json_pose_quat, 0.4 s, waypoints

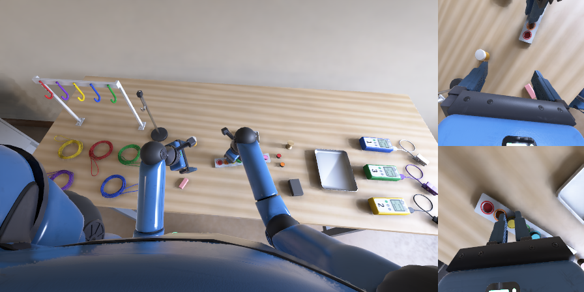R 507 35 26, 11 18 -98, 87 -50 0, 20. L 428 200 121, 45 -24 -86, -83 -47 -30, 94. Camera 97 13 803, 51 10 -85, 19 -98 0
{"right": {"position": [0.507, 0.035, 0.026], "rotation": [0.053, -0.861, -0.496, -0.094], "gripper": 0.020}, "left": {"position": [0.428, 0.200, 0.121], "rotation": [0.017, -0.816, 0.513, -0.266], "gripper": 0.094}}

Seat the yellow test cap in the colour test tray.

{"right": {"position": [0.507, 0.035, 0.027], "gripper": 0.041}}
